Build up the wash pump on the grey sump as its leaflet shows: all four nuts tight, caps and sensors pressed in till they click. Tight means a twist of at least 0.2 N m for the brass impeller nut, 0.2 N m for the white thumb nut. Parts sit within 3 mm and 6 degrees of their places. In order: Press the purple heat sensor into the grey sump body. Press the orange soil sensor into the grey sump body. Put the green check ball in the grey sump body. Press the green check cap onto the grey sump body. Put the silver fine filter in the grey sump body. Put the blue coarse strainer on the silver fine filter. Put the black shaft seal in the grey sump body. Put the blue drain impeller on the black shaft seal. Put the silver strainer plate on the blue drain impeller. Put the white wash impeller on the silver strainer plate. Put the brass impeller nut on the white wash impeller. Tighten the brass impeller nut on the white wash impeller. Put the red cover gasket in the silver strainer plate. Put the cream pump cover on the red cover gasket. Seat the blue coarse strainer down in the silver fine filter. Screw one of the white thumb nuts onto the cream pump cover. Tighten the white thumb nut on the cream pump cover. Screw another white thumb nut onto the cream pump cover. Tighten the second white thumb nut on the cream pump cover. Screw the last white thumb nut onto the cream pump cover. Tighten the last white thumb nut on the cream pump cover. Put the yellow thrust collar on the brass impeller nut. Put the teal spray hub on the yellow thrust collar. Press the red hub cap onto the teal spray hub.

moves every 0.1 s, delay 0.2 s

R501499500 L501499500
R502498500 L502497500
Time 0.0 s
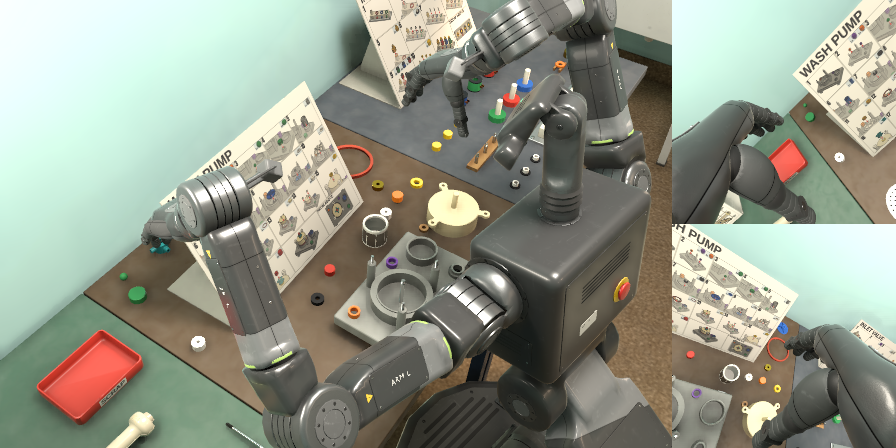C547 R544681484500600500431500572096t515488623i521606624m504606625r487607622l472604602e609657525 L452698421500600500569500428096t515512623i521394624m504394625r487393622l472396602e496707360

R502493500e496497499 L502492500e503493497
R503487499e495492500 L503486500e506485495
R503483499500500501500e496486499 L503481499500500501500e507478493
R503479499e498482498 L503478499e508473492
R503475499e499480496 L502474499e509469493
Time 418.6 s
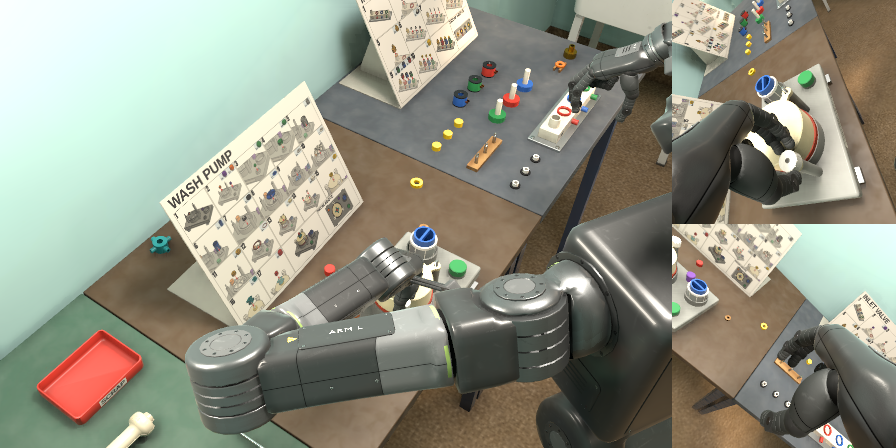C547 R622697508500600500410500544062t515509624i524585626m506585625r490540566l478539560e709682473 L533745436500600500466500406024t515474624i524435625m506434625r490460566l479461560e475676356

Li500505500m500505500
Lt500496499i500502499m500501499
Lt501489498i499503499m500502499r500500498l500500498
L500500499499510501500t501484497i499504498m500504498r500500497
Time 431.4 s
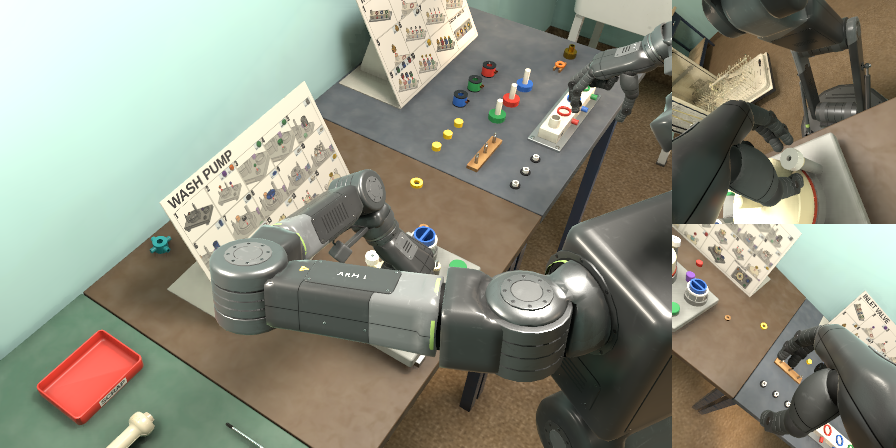C547 R622697508500600500410500544062t515509624i524585626m506585625r490540566l478539560e710681473 L533746437499600500403499525034t516478625i523429625m506429625r490461563l479461556e476674383

L500499498501446500500l500500502
L501499498501452500500r500500502
L501499498501460499500r500499501
L502499499501463499500
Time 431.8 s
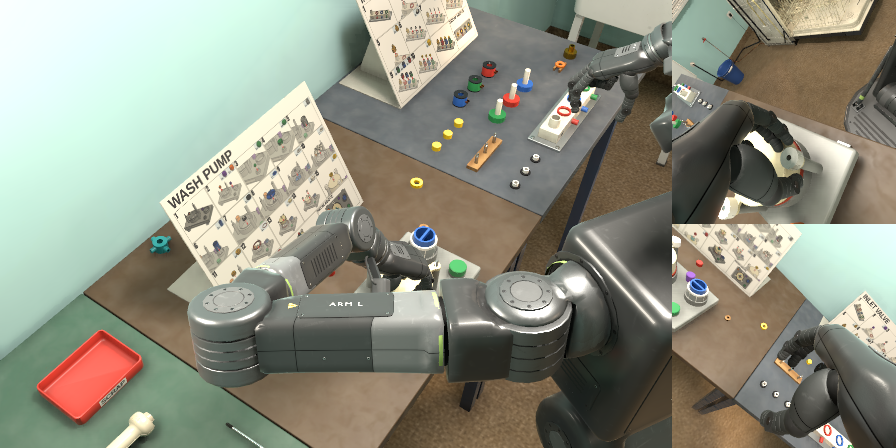C547 R622697508500600500410500544062t515509624i524585626m506585625r490540566l478539560e710682473 L533746437499600499412499452033t515477625i523429625m506429625r490461565l478461559e474672365

L501499499501465500500
L502499499500464500500e503513486
L501499500500465500500t500497500i500502500m500502500
L500499500501475500500t500494500i500505500m500505500e502513493
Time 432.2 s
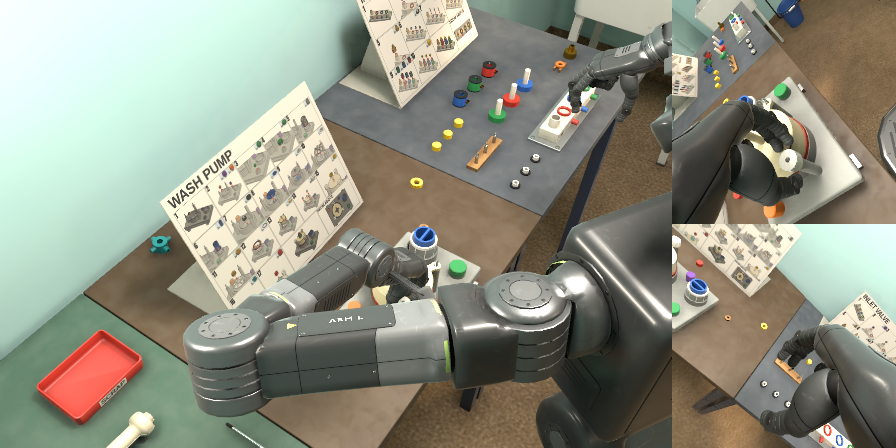C547 R622697508500600500410500544062t515509624i524585626m506585625r490540566l478539560e709681473 L533746436499600500446499416033t515477625i523429625m506429625r490460566l478460560e475674357

hold
Lt500494500i500505500m500505500
L499500500500500500500t500499500i500505500m500505500
Li500505500m500505500
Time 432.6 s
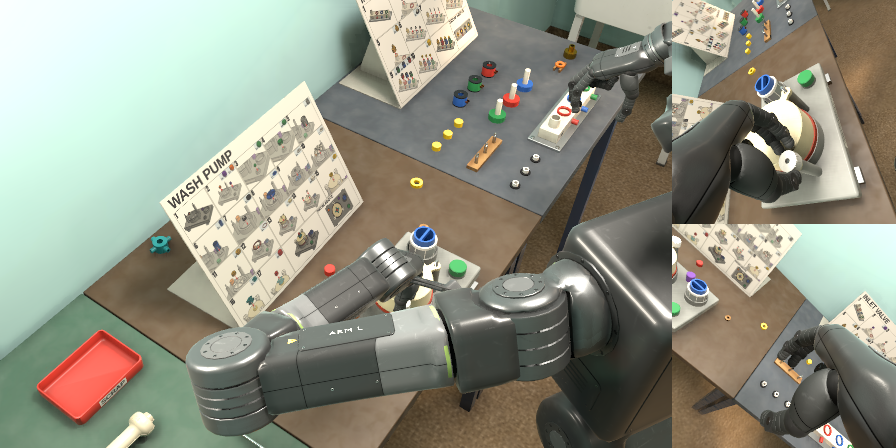C547 R622697508500600500410500544062t515509624i524585626m506585625r490540566l478539560e710681473 L533745436499600500466500406024t515473625i523434625m506434625r490460566l478460560e475677356

Lt500500499i500505500m500505500
Lt500497499i500501500m500501500
L500500500t501491498i500502499m500502499l501500499
L500500499500506500500t501486497i499504498m500503498r500500497l501500497
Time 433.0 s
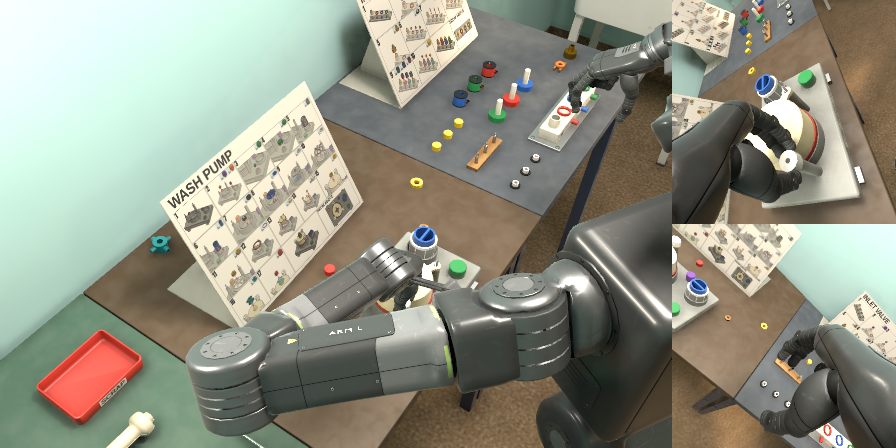C547 R622697508500600500410500544062t515509624i524585626m506585625r490540566l478539560e710681473 L533745436500600500466500406020t515474625i524438626m506438626r490460566l478460560e475677356

L500500499500520500500t501484496i499505498m500505497
L500500500499531500500t501486496r500500497
L500499501500535500500i499506498m500506497r500500497l500500498
L500499501500537500500i499507498l500500498
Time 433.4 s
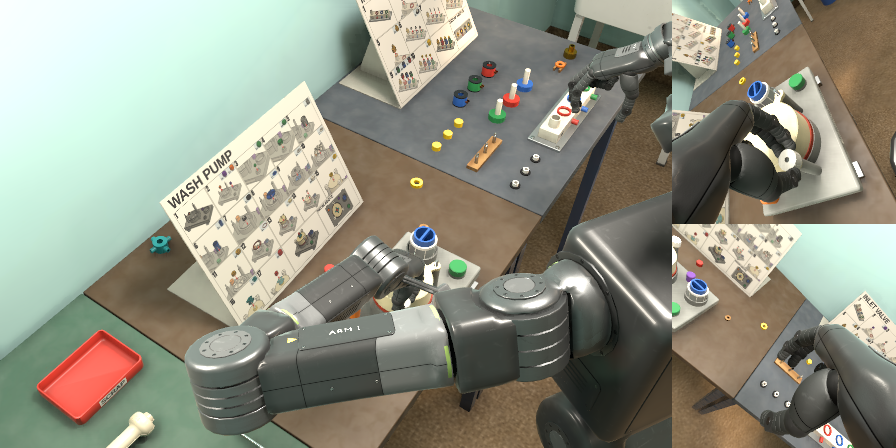C547 R622697508500600500410500544062t515509624i524585626m506585625r490540566l478539560e710681473 L533746436499600500445500416018t516470624i524437625m506438625r490460563l479460557e475675356

L500499501500538500500m499506498r500500497l500500498
L500499501500541500500t499487496r500500497l500499498
L500499501500548500500e500504535
L500499501500553500500t498487497r500499498l500499498
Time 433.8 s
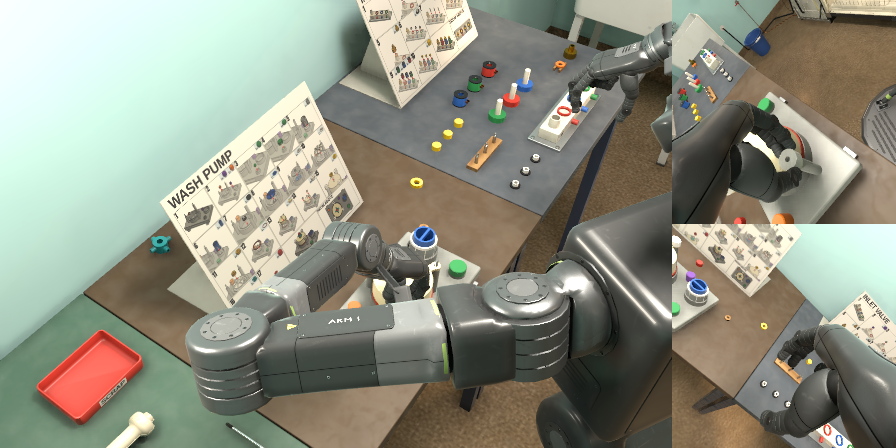C547 R622697508500600500410500544062t515509624i524585626m506585625r490540566l478539560e710681473 L533746436500600500410500456018t517470624i524437625m506438625r491460559l479460554e474675364

L501499501500556501500
L501500500500557501500e509505552
L500500500500557501500r499499499l500499498
L500499500499557501500
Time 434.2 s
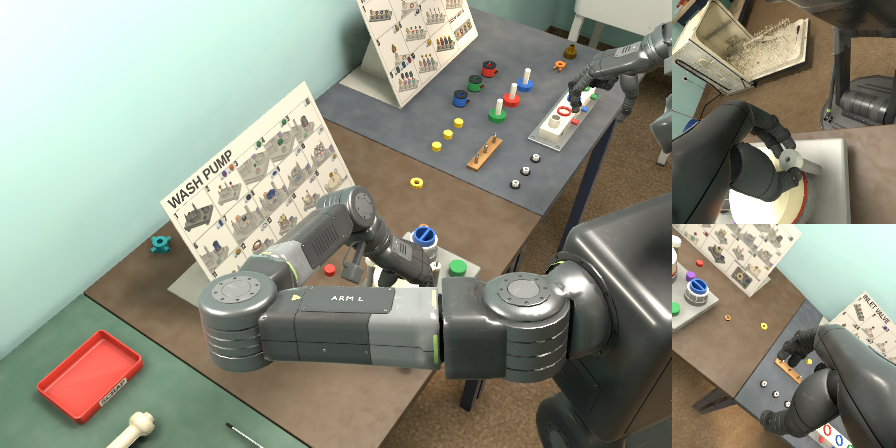C547 R622697508500600500410500544062t515509624i524585626m506585625r490540566l478539560e709682473 L533746436500600501405500530017t516471625i524437625m506439625r491460557l478459552e476678382

L500500500499557501500e518500550
L500500500499557501500t498488496r500498499e519494547
L500499500500557501500
L500499500500557502500e519495536
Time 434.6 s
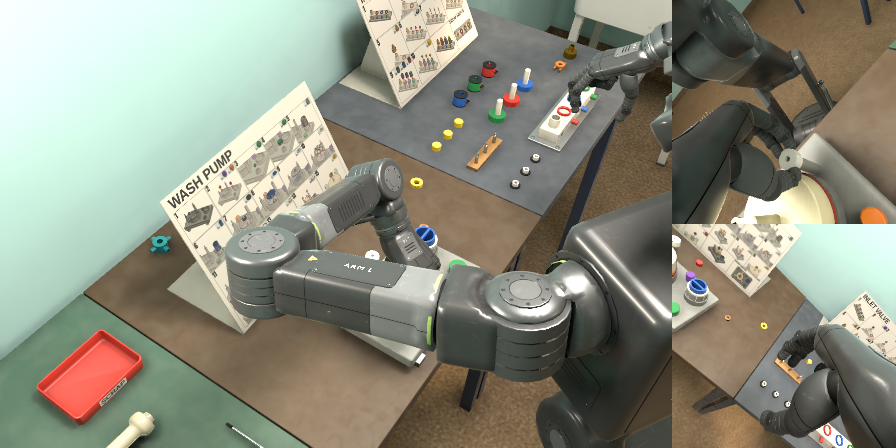C547 R622697508500600500410500544062t515509624i524585626m506585625r490540566l478539560e709681473 L533746436501600500454500589017t516470624i524437625m506438625r490458556l478458551e482677401

L501500501501556502500e518489532
L500499501501549501500t499493498i499505499m500504499e516481528
L500499500500529501500t500499500i500501500m500501500
L500499500500503501500t500501500i500499500m500500499
